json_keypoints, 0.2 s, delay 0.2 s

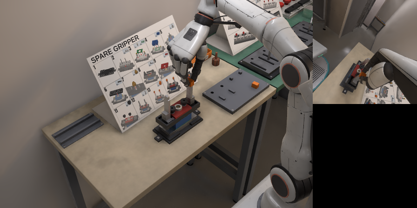R 503 6 191, 0 0 -100, -5 100 0, 3, tips 22 50 176, 22 83 178, 10 64 89, -14 61 79, -31 60 72. Base. Camera -169 690 942, 58 -46 -67, -65 -76 -4
{"arm": {"points": [503.2, 6.4, 311.1, 503.9, -4.8, 191.1, 502.9, 17.8, 191.1], "thumb": [21.8, 49.7, 176.5], "index": [22.3, 83.3, 178.4], "middle": [9.5, 63.9, 89.2], "ring": [-14.4, 61.1, 79.4], "little": [-31.3, 59.6, 72.3]}, "base": [0.0, 0.0, 0.000]}

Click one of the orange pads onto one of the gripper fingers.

{"arm": {"points": [503.9, 5.9, 304.0, 504.5, -4.4, 184.0, 503.5, 16.2, 184.0], "thumb": [25.9, 80.9, 164.4], "index": [28.0, 52.1, 165.6], "middle": [9.6, 63.9, 88.8], "ring": [-14.3, 60.9, 79.1], "little": [-30.7, 59.5, 72.4]}, "base": [0.2, -0.1, 0.000]}
